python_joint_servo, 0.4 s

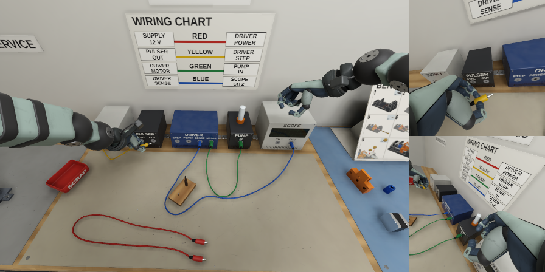R joints 152 40 21 87 9 -48 -33, 543 -233 256, -19 39 -90, 90 43 0, 12, tips 14 22 91, 14 57 92, 5 37 62, -9 34 55. L joints 148 17 4 115 5 3 30, 543 211 102, 11 -49 -87, -85 -50 18, 2, tips 13 -27 91, 16 -46 92, 5 -37 53, -8 -36 47. Torso joints 635. Base. Head 0 45. Camera 135 -1 569, 70 0 -71, 0 -100 0
right.servo_j([2.658, 0.701, 0.361, 1.523, 0.162, -0.843, -0.567])
right.gripper.move(0.012)
right.move_thumb(0.014, 0.022, 0.091)
right.move_index(0.014, 0.057, 0.092)
right.move_middle(0.005, 0.037, 0.062)
right.move_ring(-0.009, 0.034, 0.055)
left.servo_j([2.585, 0.302, 0.068, 2.006, 0.087, 0.053, 0.522])
left.gripper.move(0.002)
left.move_thumb(0.013, -0.027, 0.091)
left.move_index(0.016, -0.046, 0.092)
left.move_middle(0.005, -0.037, 0.053)
left.move_ring(-0.008, -0.036, 0.047)
torso.move(0.635)
base.move(0.000, 0.000, 0.000)
head.move(0.000, 0.787)

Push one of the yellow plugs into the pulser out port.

right.gripper.move(0.011)
right.move_index(0.014, 0.056, 0.092)
left.servo_j([2.551, 0.237, 0.129, 2.030, 0.237, 0.087, 0.880])
left.gripper.move(0.000)
left.move_thumb(0.013, -0.035, 0.087)
left.move_index(0.017, -0.039, 0.087)
